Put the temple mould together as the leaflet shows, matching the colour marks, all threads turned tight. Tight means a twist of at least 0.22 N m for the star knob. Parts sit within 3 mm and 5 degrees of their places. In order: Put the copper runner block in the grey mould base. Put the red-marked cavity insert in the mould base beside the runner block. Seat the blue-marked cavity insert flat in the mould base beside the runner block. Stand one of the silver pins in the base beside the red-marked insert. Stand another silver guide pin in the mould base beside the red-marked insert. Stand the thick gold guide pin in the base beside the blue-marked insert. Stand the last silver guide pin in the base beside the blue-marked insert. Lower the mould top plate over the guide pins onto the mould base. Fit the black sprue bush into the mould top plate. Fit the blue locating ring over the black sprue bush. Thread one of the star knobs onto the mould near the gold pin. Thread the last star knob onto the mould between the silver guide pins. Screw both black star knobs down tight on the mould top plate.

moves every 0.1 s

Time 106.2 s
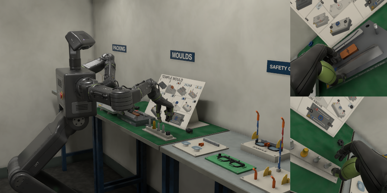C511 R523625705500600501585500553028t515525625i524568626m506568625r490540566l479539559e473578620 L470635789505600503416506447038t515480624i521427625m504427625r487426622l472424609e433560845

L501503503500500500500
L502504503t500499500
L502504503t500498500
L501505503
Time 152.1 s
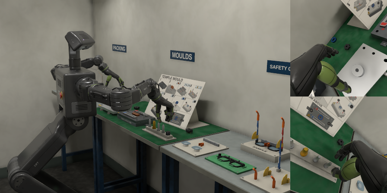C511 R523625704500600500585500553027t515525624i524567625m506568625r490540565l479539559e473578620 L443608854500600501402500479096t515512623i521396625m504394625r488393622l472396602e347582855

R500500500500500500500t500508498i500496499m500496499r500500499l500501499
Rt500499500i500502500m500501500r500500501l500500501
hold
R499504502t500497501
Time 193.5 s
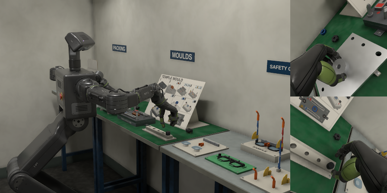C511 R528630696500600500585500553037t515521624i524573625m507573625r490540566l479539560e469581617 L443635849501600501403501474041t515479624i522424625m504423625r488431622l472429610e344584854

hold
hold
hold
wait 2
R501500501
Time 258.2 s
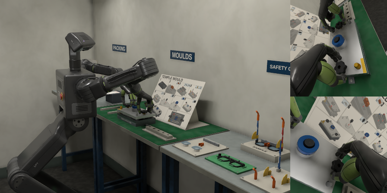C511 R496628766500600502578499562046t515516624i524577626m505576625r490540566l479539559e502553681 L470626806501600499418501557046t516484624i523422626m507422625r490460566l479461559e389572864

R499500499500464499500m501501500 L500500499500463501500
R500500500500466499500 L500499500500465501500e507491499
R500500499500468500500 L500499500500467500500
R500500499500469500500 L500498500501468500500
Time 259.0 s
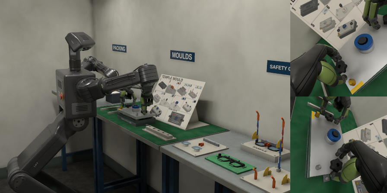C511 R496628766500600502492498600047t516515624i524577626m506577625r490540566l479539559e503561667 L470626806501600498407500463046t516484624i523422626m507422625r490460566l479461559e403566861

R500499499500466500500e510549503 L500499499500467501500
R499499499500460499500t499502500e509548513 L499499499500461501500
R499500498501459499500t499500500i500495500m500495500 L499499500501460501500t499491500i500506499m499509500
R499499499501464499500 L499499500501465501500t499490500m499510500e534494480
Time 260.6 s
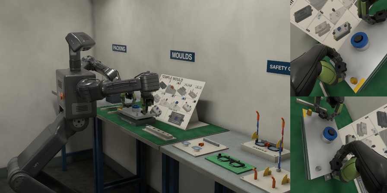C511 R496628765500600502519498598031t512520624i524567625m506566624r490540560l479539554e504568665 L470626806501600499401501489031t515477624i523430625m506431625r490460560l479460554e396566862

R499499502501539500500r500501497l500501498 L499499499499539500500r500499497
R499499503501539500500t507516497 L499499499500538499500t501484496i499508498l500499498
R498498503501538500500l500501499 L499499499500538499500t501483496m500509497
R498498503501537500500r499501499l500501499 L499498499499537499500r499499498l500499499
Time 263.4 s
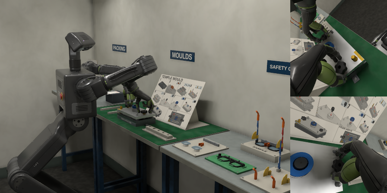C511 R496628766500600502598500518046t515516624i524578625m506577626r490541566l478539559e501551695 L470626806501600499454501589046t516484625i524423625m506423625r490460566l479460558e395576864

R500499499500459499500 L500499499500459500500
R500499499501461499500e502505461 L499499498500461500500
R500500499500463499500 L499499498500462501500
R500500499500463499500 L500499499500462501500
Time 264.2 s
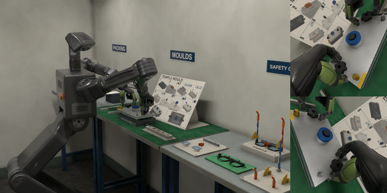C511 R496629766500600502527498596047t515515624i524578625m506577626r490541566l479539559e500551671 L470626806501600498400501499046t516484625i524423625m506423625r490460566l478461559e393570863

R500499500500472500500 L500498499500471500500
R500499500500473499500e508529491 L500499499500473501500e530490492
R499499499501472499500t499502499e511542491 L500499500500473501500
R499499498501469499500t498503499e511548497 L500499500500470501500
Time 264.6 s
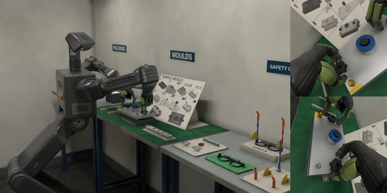C511 R496628766500600502487498599047t516515625i524578625m506577626r490541566l479539559e503562667 L470626806501600498409500458046t516484625i524423625m506423625r490460566l478461559e405566860

R499499499500464499500t498503499e511553507 L499499499500465501500
R499499499500460499500i500496500m500496500 L500499499501460501500t499496500i500503500m500504500
R499499498500461499500t501500500i500490500m500495500 L500499500501462501500t499495500i500510500m500505500
R499498499501467499500t500499500i500495500m500494500 L499499500500468500500t500495500i500507500m500505500e527487480
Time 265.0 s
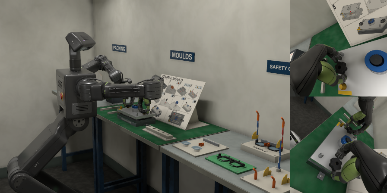C511 R496628766500600502441498581043t514517624i524576625m506575626r490541566l479539559e507578673 L471626806501600499440499420043t515482625i524424625m506424625r490460566l478461559e423563853

R498499500501480500500i500495500m500494500 L498499500500480500500t500495500m500505500
R498499500500493500500t500501500i500499500m500499500 Lt501500500i500503500m500505500
Rt500507499i500496499m500498499r500500499 Lt501496499m500502499
Rt500503500i500498500m500498500r500499500 Lt501490498i499505499m500503499r500500497l501500498e500497499
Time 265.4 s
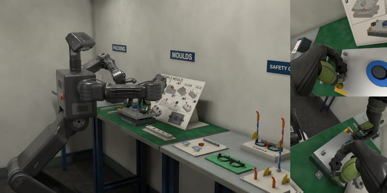C511 R496628766499600503423497564038t515517624i524569625m506570626r490541566l479539559e507580677 L470626806501600499461499408035t515480625i524430626m506430626r490460566l478461559e426560849

Lt501485497i499507498m500504498
Rt500506499i500497499m500498499 L499499499r500500497l501499497
Rt501513498i499494498m500496498r500500497l500500497 Lt501485497i499509498m500506498r500500497
Rt501518497i499492498m500494498l501500497 Lr500500497l501500498
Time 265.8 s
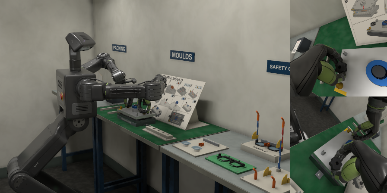C511 R496628766499600503424498564032t515520624i524568625m506566624r490540565l478539558e507580677 L470626806501600499461499408032t515478624i524431625m506431625r490460562l479460556e426559849

Ri499492498m500495498r500500497 Lt501485497r500500497l500500498
R500500499t501517496i499490498m499494498r500500497l501501498 Lm500506498r500500497l500500498
Rr500500497l501501498 Lt502484496i498509498l500500498
Rl500500498 Li498510498m500507498r500499497l500499498
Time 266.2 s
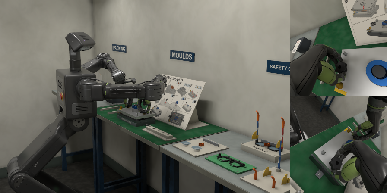C511 R496628766499600503424498564030t515522624i524569625m506566624r490540561l479540555e507580677 L470626806501600498461499408031t515477624i524431625m506431625r490460559l479460554e426559849

Ri498489497r500500497l500500498 Lt502483496l500499498
R499500500
R499500500500504500500t502516497r500501497l500501498 L499499500500504500500
R499500500500515500500 L499499500500516500500r499499499l500499499
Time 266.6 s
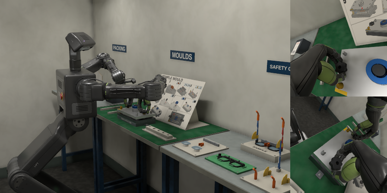C511 R496628766499600503425497566030t514522624i523568625m506566624r490540559l479540553e507580676 L470626806501600499459499409031t515477624i524431626m506431625r490459557l479459552e426559849

R500500500499527500500 L499499500500527500500
R499500500499536500500i499490498r500501499l500501498e495483476 L499499499500535499500
R499500501500540500500e494475479 L499499499499539499500t500483496r500498499e459506520
R499500501501539501500 L499499499499538499500
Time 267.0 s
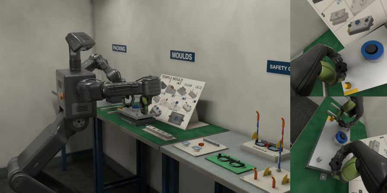C511 R496628765500600502472498596030t514520624i524567625m506565624r491541557l478542551e505573668 L471626806501600498416500445031t516477624i524431626m506431625r490458556l478458551e412561857

R499500501501536501500r499501499 L499499499500535499500
R499501500500534501500 L499500499500534499500
R499501500500535501500e499493503 L499500499500535500500e466506509
R499500501500537500500 L499499499500536500500
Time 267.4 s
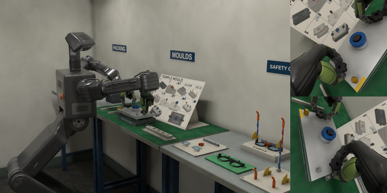C511 R496628765499600502524499597030t512520624i524566625m506565624r490542556l478542551e504566665 L470626806500600499400500495031t515477624i524431626m506431625r490457556l478458551e396566862

R499500501501538500500t505518496m501496499r500501500 L498499499499537500500
R499500502501538500500 L498500499499537499500e482504502
R499500502501537500500 L499500499500536499500
R499499502501536500500t507519496i499494498 L499499499500536499500
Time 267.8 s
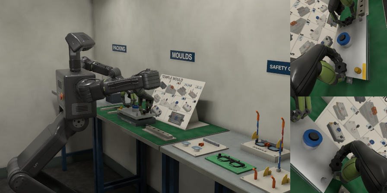C511 R496628765500600502572499569030t511519624i523565625m507565624r490543556l478542551e505566673 L470626806500600499412501548031t514477624i523431626m506431625r490457556l478458551e389567863

R498499502500537501500 L500499499500537499500e506512502
R498499503500538501500t509520496 L500499499500539499500e513520502
R498499503500540500500 L499499500500541499500
R498499503501545501500e496500548 L499499500500546499500
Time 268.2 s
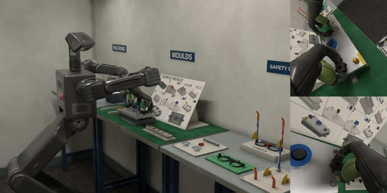C511 R496629764499600502599500517031t511520624i523566625m507565624r490543556l478542551e506565689 L470626806501600499454501589031t515478624i523431626m506431625r490457556l478458551e394574864

R498499504501550501500t511519496e491489550 L500499500500551499500
R498499505500552501500e486482550 L500499500499553499500
R498498505500551501500e483481544 L500499500499552499500e544508487
R498498506500544501500t505518496i499492498m500494498e483482535 L500498500500543499500
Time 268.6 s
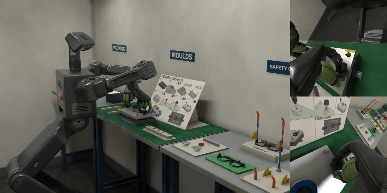C511 R496629764499600502583501445031t511522624i523568625m506567625r490543556l478542551e501558708 L470626806501600498529502596031t516478624i524431626m506432625r490457556l478458551e411576860

R499498506501533501500t504513498i499493499m500495499e486485524 L500498500501532499500t500487497i499508498m500504499
R500498505501518500500t502503500i500497500m500497500e492492513 L500498500501518500500t500496499i500503499m500501499
Rt502497501i500500499m500499500e497498506 Lt500501500i500499500m500499500
R499499504t503495500i500502499m500501499 L499498500500501500500t499503500i500497500m500497500
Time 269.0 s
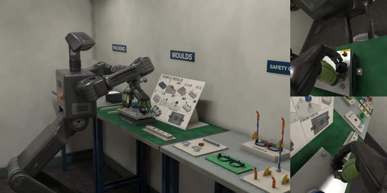C511 R496628765500600502568501427034t510521624i524569625m506571626r490543556l478542551e497554714 L470626806501600498549501587034t516479624i524430626m506430625r490457556l478458551e419577857

Rt502494500i500504500m500502499 Lt499505500i499495500m500495500
Rt502495500i500508500m500505499r500499502l500499504 Lt499507500i499492500m500492500r500502504l501502502
Rt503497500m500505499r500498506l500499503 L499499499t499504500r500501503l501503503
Rt503499500i500504500m500505499r500500505l501498506 Lt500501500i500497500m500497500r500502507l500501504
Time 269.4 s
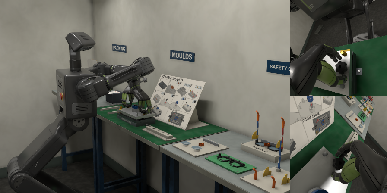C511 R496629766500600502568502427046t513516624i524577625m506577625r490541560l478541554e497554715 L470626807501600498549501587048t515485624i523422626m506422625r490458559l479461553e418577857

R499499499500498500500m500502500r500499503l500499503 L500499498501498500500t500499500r500500504l500501503
R500499498500488500500t502501501m500500501r500500502 L500499498501488500500r500501503
R500499498500475500500r500500502l500500502 L499499499500475500500r500500502l500500502
R500499499501462499500r500500502 L499499499500462500500r500500502l500500502
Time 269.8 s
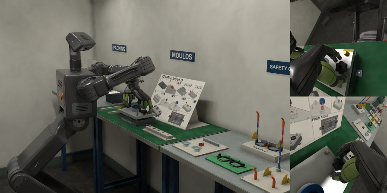C511 R496629766499600502585502448046t515516625i524577625m506578625r490541563l478540557e498553712 L471626806501600499525501597046t515484624i523422626m506423625r490459563l478461556e414577859

R499499499501453499500m500499500r500500502e505490470 L499499499500452501500r500500502e459497513
R500499498500449498500r500500502l501500502 L499499499500448501500r500500502l501500502
R500499498500448498500r500500502 L499499498500448501500
R500499499500453499500e507501457 L500499498500453501500r500501501l501500502e467491504
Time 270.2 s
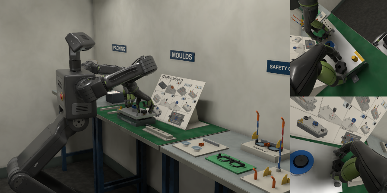C511 R496629766500600502597500522046t515517625i524577625m506578625r490541565l479539559e501551696 L470626807501600499450501587046t515484624i523422626m506423625r490459565l479461559e396576864

R500499499500459499500r500499501 L500499498499458500500l500500501
R500499499501461499500e502505462 L500499499499461500500
R500500499500463499500 L499499499500462501500
R500500499500464500500t499500499 L499499499500463501500e498491499
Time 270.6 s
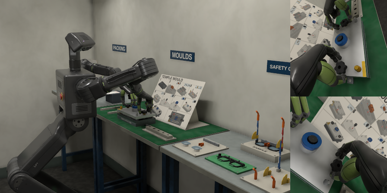C511 R496628766500600502569498573046t516516625i524577625m506577625r490540566l479540559e502552679 L470626806501600499410501545046t515484624i523422626m506423625r490460566l479461559e388572864

R501501499500465500500 L500499500500465501500
R501500499500468500500e495495482 L500499500500467501500e512490498
R500500499500470500500 L500499499500469500500
R499499500500470500500t499502500 L500499499500470500500
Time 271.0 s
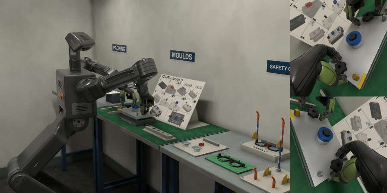C511 R496629765499600502527498596047t515515624i524577625m506577625r490540566l479540559e501552671 L470626806501600498400501497046t515484624i523422626m506423625r490460566l479461559e392568863

R499499500500471499500 L500499499500471500500
R500498499501472499500t499502500e505519492 L500499500501472500500
R500499499500473500500e510536490 L500499500501473501500
R500499499500472500500t499503500e511544494 L500499499500472501500
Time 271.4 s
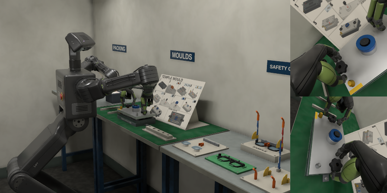C511 R496629766499600502486498599046t515516624i524577625m506577625r490540566l479540559e503560668 L470626806501600499410500456046t515484624i523422626m506423625r490460566l479461559e404566861

R499499499500465499500e511551502 L500499499500466501500e539488484
R499499498500459499500e510550514 L499499500500460501500
R499499498501459499500t501500500i500490500m500495500 L499498500500460501500t500490500i500506499m501510500
R499499499501464499500t501499500 L499499499500466501500e532494480
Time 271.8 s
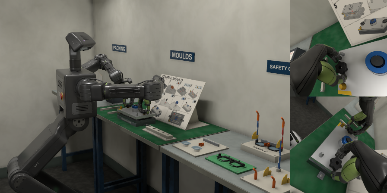C511 R496629765499600503434497575042t515517624i524572625m506575625r490540566l479540559e507579672 L471626806501600498448499415038t515480624i523425625m506427625r490460566l479461559e421561853

R498499500501475499500i500495500m500495500 L499499499501476500500t500495500i500506500m500505500e521491485
Rt500499500m500495500 L499499500501489500500t500502500i500504500
R499499500500504500500i500501500m500495500 L499499500500504500500i500504501e496493500
R500499500499518500500t500504500i500498500m500499500 L499499500499518500500t501496499i500501499m500502499e483493508
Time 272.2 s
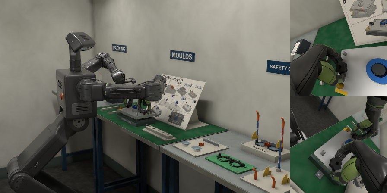C511 R496629766499600503428497570039t515516624i524570625m506569625r490540566l479540559e507580676 L470626806501600499454499411036t515480625i523429626m506429625r490460566l479461559e426558849

R500499499499530500500t500510499i500494499m500498499r500500498l500500498 L499499499500529500500t501489498i500503499m500505499r500499498l500500499
R499499500500537500500t500506500i500497500m500499500r500501500l500499500e495482477 L499499499500537499500t501483497i500506498m500508498r500500497l501500497
R499499500500540500500t500501500i500499500m500500501r500500501e494473480 L499499499499540499500e457516524
R499499500500538501500t503507499i499497499m500498499r499500500 L499499499499538499500i499507499m500508498r500500497
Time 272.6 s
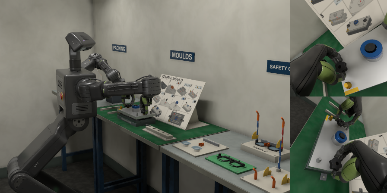C511 R496629765500600502475498597034t513519624i524568626m506568626r490540566l479539559e505572667 L470626806501600498415500448032t515477624i524430625m506430625r490460563l479461557e411561857

R499500500500535501500t504514497i499494498m500495498r500500497l500501498 L499499499500535499500m500509497r500500497l501499498
R499499500500534501500t503519496i499492498m500493497l501500497 L500499499500533499500l501500498
R499499500500535500500r500500497l501501497e500494504 L499499499500534499500r500500497l500500498
R499499501500537500500t503518496i499492498r500500497l501501498 L499499499500537499500l500500498
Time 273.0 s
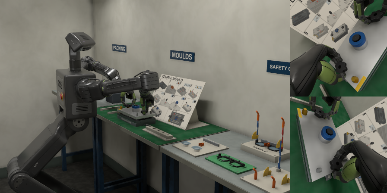C511 R496629765499600502527499596031t511520624i524567625m506566624r490540563l479539556e504566666 L470626806501600499400501497031t515477624i523430625m506430625r490460560l479461554e395567863

R499498502501538500500t505518497m500495499l501501498 L499500498500538499500
R499498502501538500500r500500497l500500498 L499500498499538499500t501484496m500509497r500499498l500499498e485503502
R499498502501538500500t507518497l500500498 L499499499499537499500t502483496i499507498
R499498502501537500500t508519496r500501497l500500498 L499499499500537499500l500499498
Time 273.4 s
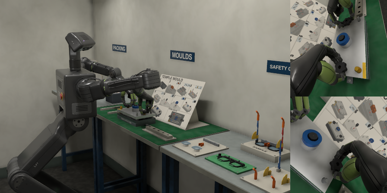C511 R496629765499600502570499572031t510520624i524566625m506565624r490540560l479540554e505566674 L470626806500600498411501545031t514477624i523431625m506431625r491459558l479460552e388569864

R498498503500538501500 L500499499500538499500r499499499e510515501
R498498503500539501500r500501498l500501498 L500499499500539499500e516522501
R498497504500541500500e498496546 L499499499500542499500
R498497504500547501500t510519497i499494499r500501498e495495549 L499499499500548499500t500482496r500499499l500499499
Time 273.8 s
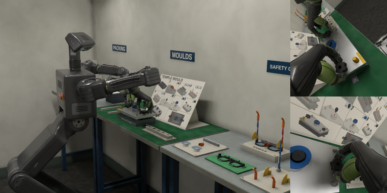C511 R496629764499600502599500512031t509520624i524566625m506566625r490541557l478541552e506564690 L470626806501600499459501591031t516478624i523431625m506431625r490459557l478459551e395575864

R498497504500551501500e489485551 L499498499499552499500
R498497505500553501500e484480549 L499498499499554499500
R498497505500550501500t512518496i499492498m500493497r499501499l500501499e483481541 L499498499500550499500
R499497505500540501500t507517497i499492498m500493498e484484531 L499498500500541499500
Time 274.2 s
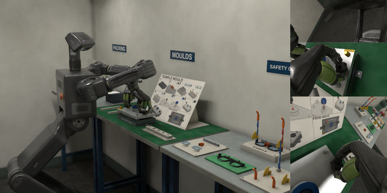C511 R496629764500600502581502441031t509522624i524568626m506568625r490542556l478542551e500557709 L470626806501600498532501595031t516478625i523431625m506431625r490458556l478458551e412577859

R499497506501528501500t504510499i499495499m500495499r500501500e487487521 L500498500500529500500t499489497i500504499m500505498
R500497506501514500500t501501500i500499500m500499500r501500500l500499501e493493511 L500498499501514500500t500498500i500501500m500501500
R500497505t501497500i500501500m500501500 L499498499501504500500t500502500i500499500m500499500e505504498
Rt501495500i500502500m500501499r500499500 Lt499504500i499497500m500496500e500502500
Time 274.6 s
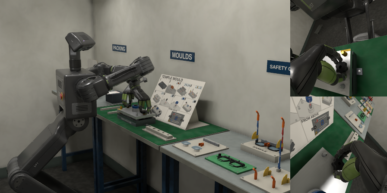C511 R496628765501600503568502427035t509521624i524570626m506573626r491543556l478541552e497554714 L470626806501600498549501587035t517479625i524429625m506430626r490458556l478458551e418578857

R498499501500500501500t501491500i500508500m500505499r500499501l501500501 Lt499506500i500493500m500492500r500501502l500501501
Rt503494501i500508500m501505499r500497503l500500503 Li500493500m500492500r500503503
Rt505497500m501505499r500499506l501499503 Lt499503500i500495500m500495500r500501506l500501504
Rt504501500m501502499r500499505l501497504 Li500499500m500499500r500501504l501501503
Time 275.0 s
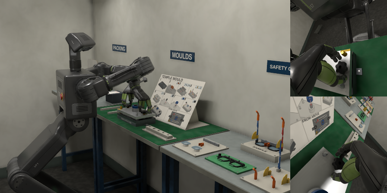C511 R496628766500600503568502427048t512515624i524577626m506578625r491540559l478541554e497554714 L470626806501600498549501587047t516484625i524422625m506422626r490460559l478459552e418577857

R499500499500495500500t503501500m500500501l501498503 L500499499500496500500r500500503l501501506
R499500499500484500500t502501500m500499500r500500502l500499503 L500499499500484500500r500500502
R500499499500471499500r500500502l500500502 L499499499500471501500r500500502l500501504
R500498499500459499500i500499500m500499500e505490477 L498499499500459501500r500500502l500500502
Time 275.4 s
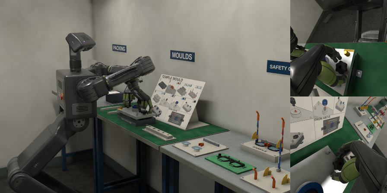C511 R496629766500600502588501453047t515516624i524578626m506577625r491540564l479538558e498553711 L470626807501600499520501598047t515484625i523423625m506422626r490460563l478461558e413578859

R500498498500451499500r499500502l500500502 L499499498500451501500r500500502
R500499498501448499500r499500502e508495459 L500499498500447500500r500500502
R500500499501450499500 L500499498500449500500
R500499499500455498500r500500501e505501458 L499498498500455501500r500500501e471489505
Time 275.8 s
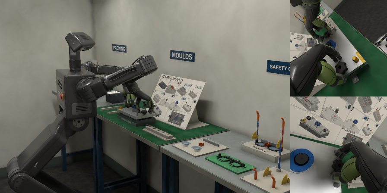C511 R496629766499600502596500527046t515516624i524577626m506577625r490540566l478538559e501551695 L470626806501600499446501584047t515484625i523423625m506422626r490460565l478460559e395576864

R500499499500459498500 L499499499499459501500
R500499499500461499500e502504462 L500499499500461500500
R500500499500463500500 L499499499500462501500
R500500499500463500500 L499499499500462501500e502491498
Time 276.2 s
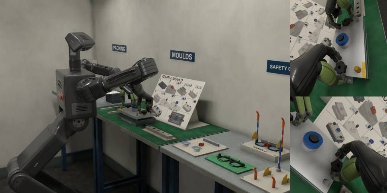C511 R496628766500600502565499576046t516516624i524577626m506576625r490540566l478538559e502552678 L470626806501600499409501540047t515484625i523423625m506422626r490460566l478460559e388573864

R501501499500465500500m500502500e497500476 L500500500500464501500
R500500499500469500500t499501500m500501500e495493485 L501499500500468500500
R500499499500471500500 L501499500500470500500
R500499500500471500500t499502500 L500499499500471500500
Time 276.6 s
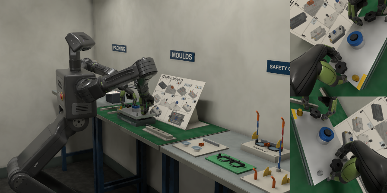C511 R496629765499600502523499597047t515515624i524577626m506578625r490540566l478538559e500551671 L470626806501600498400501493047t515484625i523423625m506422626r490460566l478460559e393570863

R500498500501472499500 L500498499500472500500e525489494
R500499499501473499500e508527491 L499499499500473501500
R499499499500473499500e511540491 L499499499500473501500
R499499499500470499500t499503500e511546495 L500499499500471501500
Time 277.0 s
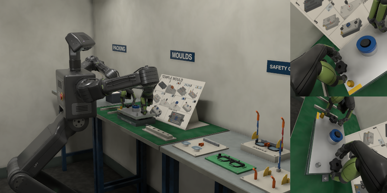C511 R496629766500600502482498598047t515515624i524577626m506578625r490540566l478538559e503561668 L470626806501600498412500453047t515484625i523423625m506422626r490460566l478460559e405565860

R499499499500463499500e511553504 L500499500500465501500
R499499498500458500500t499502500i500495500m500497500 L500499500501459501500t500496500i500503500m500504500
R499500498500461500500t500499500i500494500m500490500 L499499500501461501500t500489500i500510500m500505500
R499498500501467499500i500494500m500495500 L499499500500468501500t500495500i500505500m500506500e528488480
